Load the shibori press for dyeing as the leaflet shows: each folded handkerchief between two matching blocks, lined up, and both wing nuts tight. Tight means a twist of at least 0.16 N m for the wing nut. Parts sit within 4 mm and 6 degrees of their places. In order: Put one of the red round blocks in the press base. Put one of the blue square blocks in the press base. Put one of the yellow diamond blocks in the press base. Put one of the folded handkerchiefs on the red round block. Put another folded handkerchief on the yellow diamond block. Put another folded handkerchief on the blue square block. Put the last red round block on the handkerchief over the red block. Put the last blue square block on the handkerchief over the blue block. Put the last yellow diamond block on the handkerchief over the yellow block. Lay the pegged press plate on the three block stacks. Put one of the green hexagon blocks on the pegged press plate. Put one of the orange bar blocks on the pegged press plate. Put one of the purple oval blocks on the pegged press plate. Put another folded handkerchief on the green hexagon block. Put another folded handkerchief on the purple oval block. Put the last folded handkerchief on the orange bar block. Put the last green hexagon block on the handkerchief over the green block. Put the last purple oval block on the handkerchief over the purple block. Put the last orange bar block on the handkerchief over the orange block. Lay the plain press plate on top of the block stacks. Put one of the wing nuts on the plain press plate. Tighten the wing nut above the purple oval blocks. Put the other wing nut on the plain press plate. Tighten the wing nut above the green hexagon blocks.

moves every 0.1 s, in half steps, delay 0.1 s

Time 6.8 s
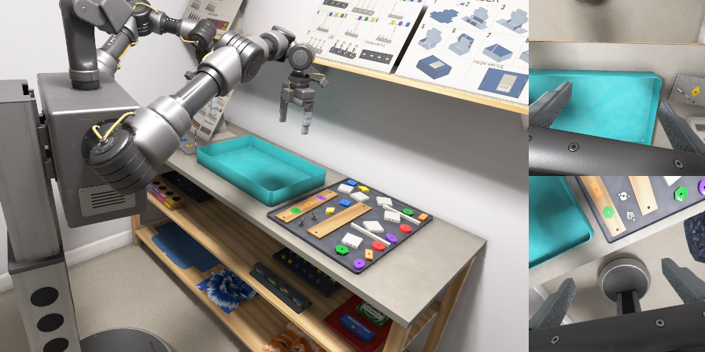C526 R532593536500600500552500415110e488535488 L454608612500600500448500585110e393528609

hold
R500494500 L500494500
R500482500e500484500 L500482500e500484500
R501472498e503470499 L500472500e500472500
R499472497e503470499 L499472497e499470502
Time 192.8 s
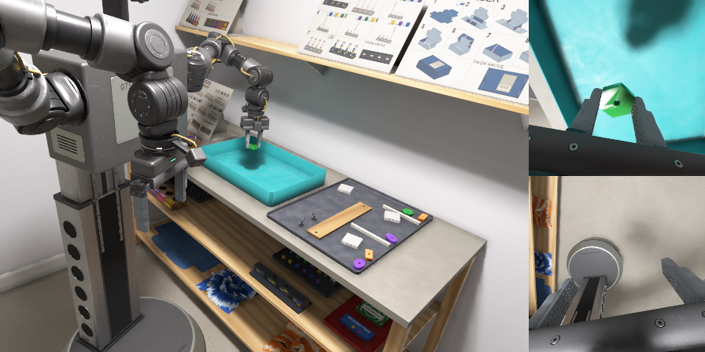C526 R461596403500600500464500407110e411508371 L500647624500600500594500533039e457553653

L431498614500492500500
L431500614501494498500
L429500613501494498500e420490488
L429500613502494501500e437494489
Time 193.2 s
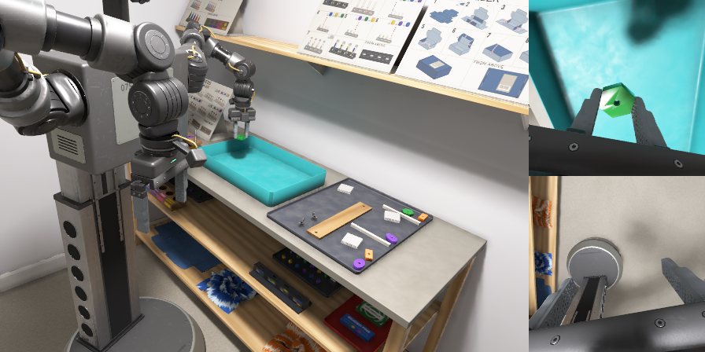C526 R461596403500600500464500407110e411508371 L485646649500600500593500538039e435546652

L430500611502494501500e454494490
L431500614502494501500e469494491
L431498614e483496495
L431498614500496500500e492504499
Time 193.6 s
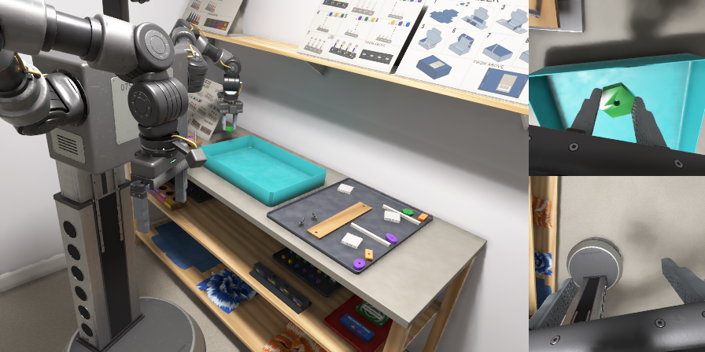C526 R461597403500600500464500407110e411508371 L471646673500600500591500542039e425544650

L433500609
L444500592
L460500566
L477500540
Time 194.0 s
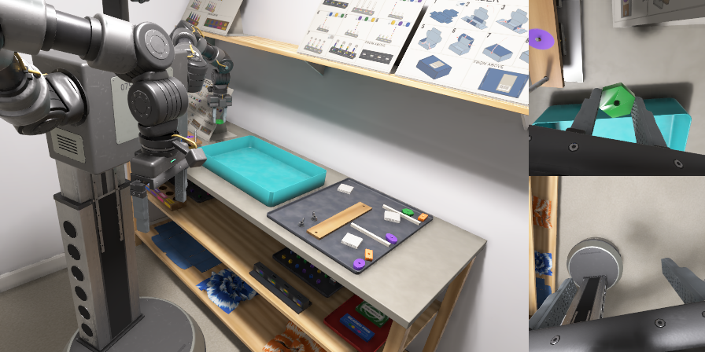C526 R461596403500600500464500407110e411508371 L458646695501600499590500543039e425546650

L490498518502500501500
hold
hold
hold
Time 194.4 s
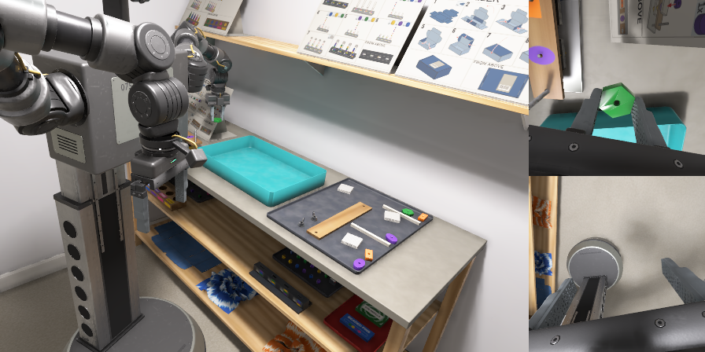C526 R461596403500600500464500407110e411508371 L455646698500600500590500543039e427546651

hold
B497500502
B487500510
B472499522
L490502504 B458499533
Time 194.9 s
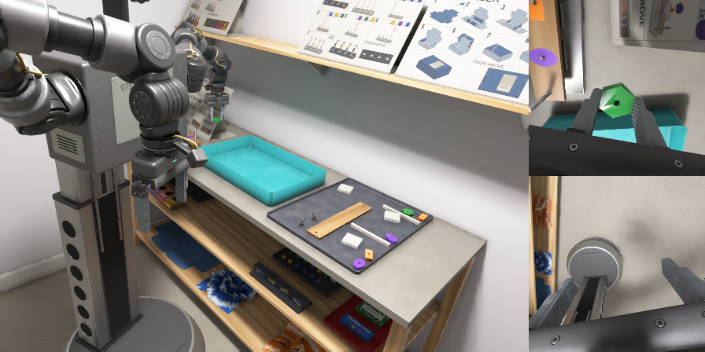C526 R461597404500600500465500406110e410508372 L453646699500600500590500544039e424546652

R488492508 B451498537
B451498537
B461499529
B475500517
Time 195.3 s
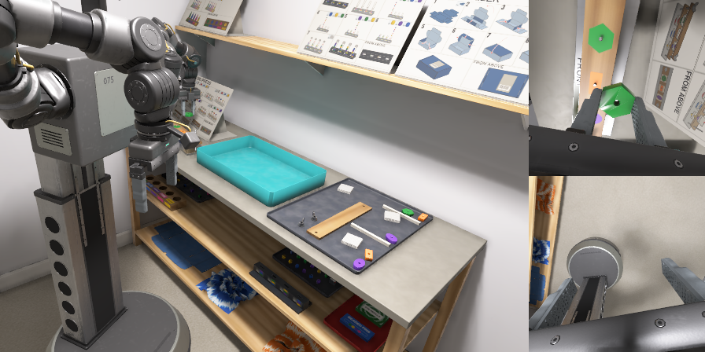C526 R453596421501600500476500403110e408508382 L412647713501600500585500553039e391546662

R511508489 L514494493
hold
hold
hold
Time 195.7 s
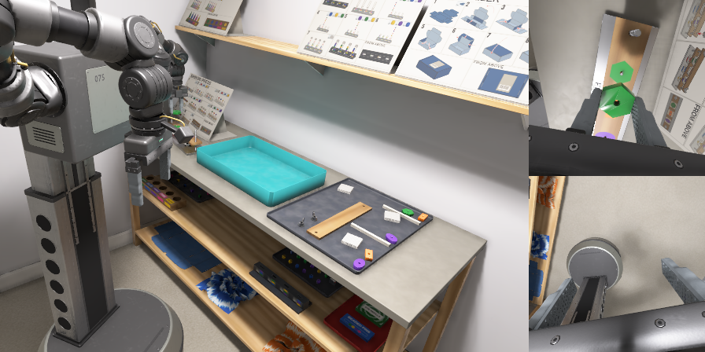C526 R451597424500600500478500402110e406508385 L402646716500600500583500556039e381547665

hold
R495498502
hold
hold
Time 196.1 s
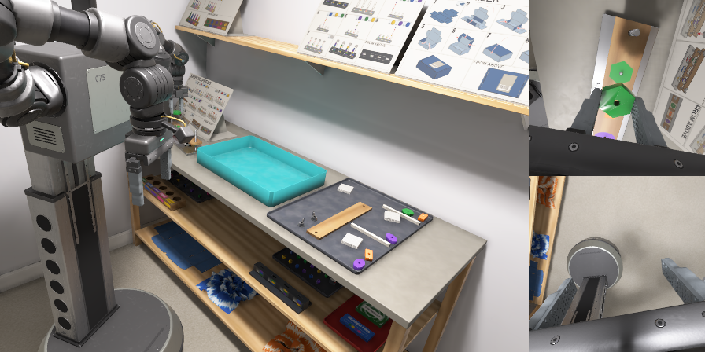C526 R450596425500600500478500402110e406508385 L402646716500600500583500556039e381546665

hold
L500500500
L497502501
L496516505
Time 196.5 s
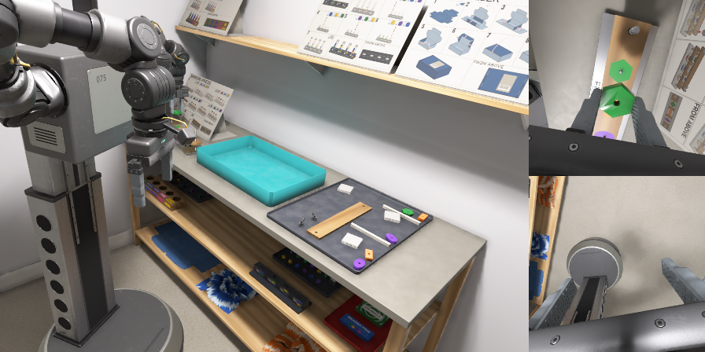C526 R451597424500600500478500402110e406508385 L402646716500600500583500556039e381546665

L495536511
L498558516
L497574518
L496564514
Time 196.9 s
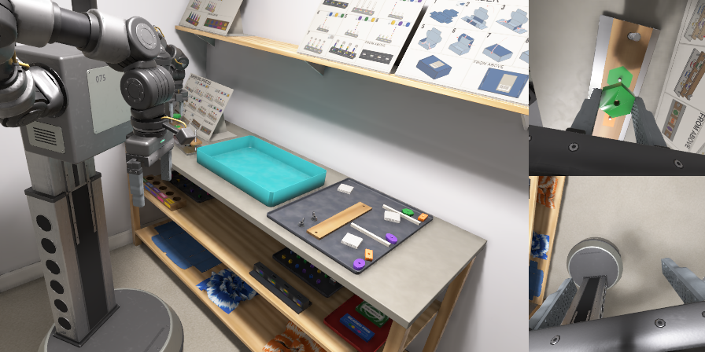C526 R451597424500600500478500402110e406508385 L401653718500600500583500556039e383552666

L498542506
L498524499
L499516497
L501510498
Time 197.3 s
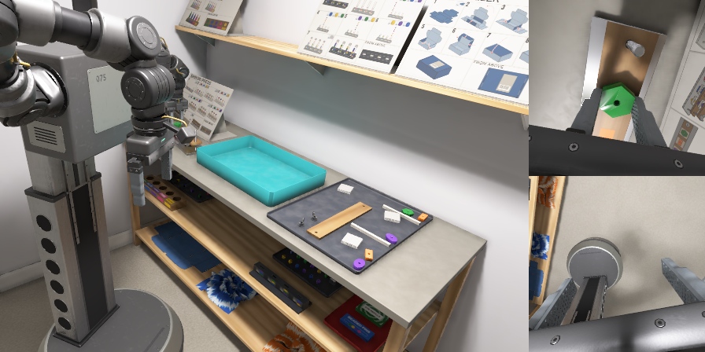C526 R451596425500600500478500402110e406508385 L401664720500600500583500556039e386561668

L500506500
hold
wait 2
L500500500500500500511
hold
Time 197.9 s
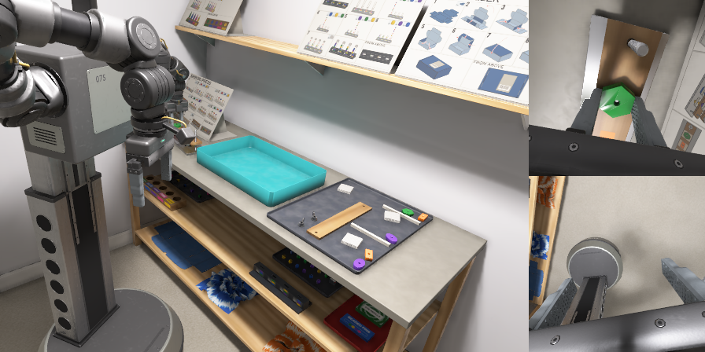C526 R451597424500600500478500402110e406508385 L401665719500600500583500556039e387562668

hold
hold
L498492499
L498474499
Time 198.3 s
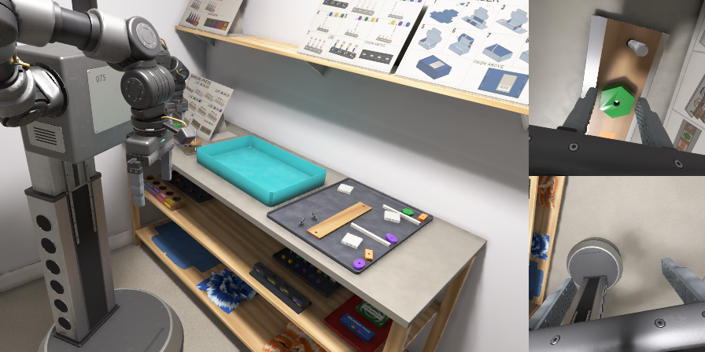C526 R451596425500600500478500402110e406508385 L401665719500600500583500556050e386562668

L504452495
L518430484
L535426463500502500481
L559444436498504499500
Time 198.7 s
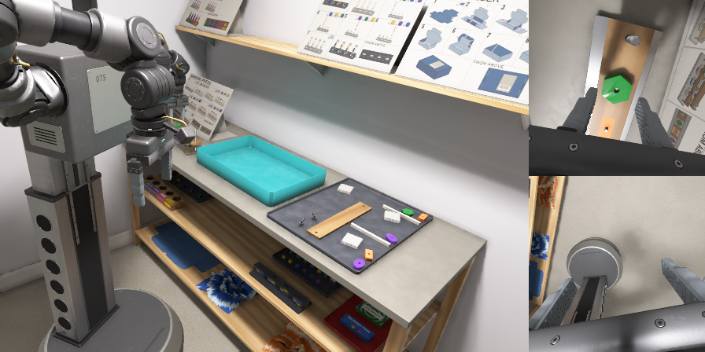C526 R451596425500600500478500402110e406508385 L402656718500600500583500556050e384554667

L579466416498504499500
L588482409498506499500
L591490406498508499500e503492499
L593496407500508500500e515504506
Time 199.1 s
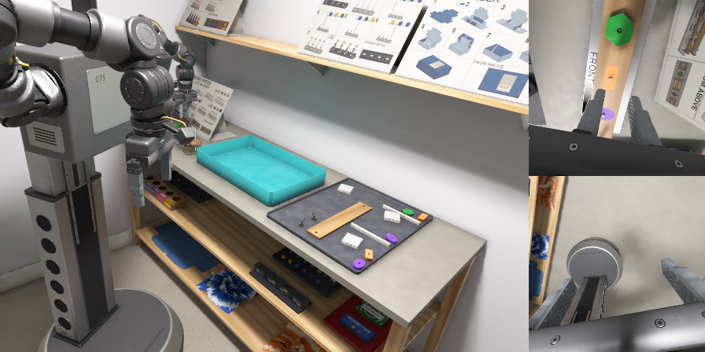C526 R451597424500600500478500402110e406508385 L417647702500600500585500553031e381545664

L591500406500508500500e528508512
L591500406498510499500e543508516
L592500404498510499500e553512518
L589500407498510499500e566516519
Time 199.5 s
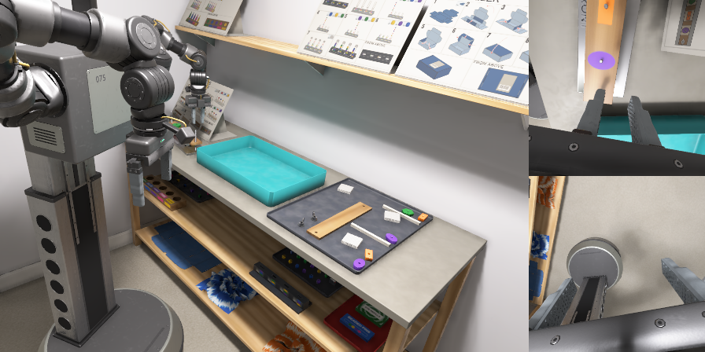C526 R451596425500600500478500402110e406508385 L437647682500600501588500547031e386546666

L591500406498510499500e577516519
L591500408498512499500e591518516
L589502407500512500500e596522514
L589500405500512500500
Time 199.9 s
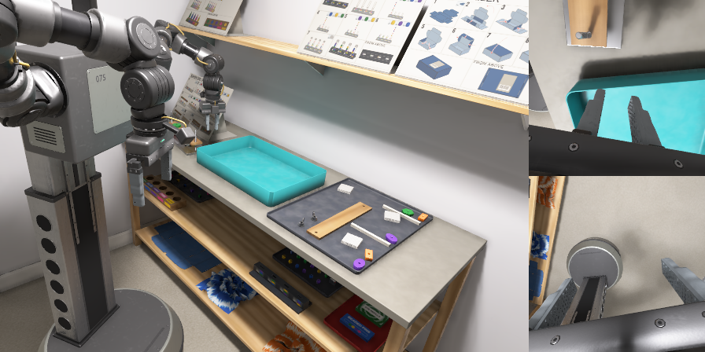C526 R451597425500600500478500402110e406508385 L456646662500600500591500540031e402549670

L591498406500512500500e619518500
L591500408498512499500e623518491
L589502405497512501500e624534484
L589500405500512500500e623546476
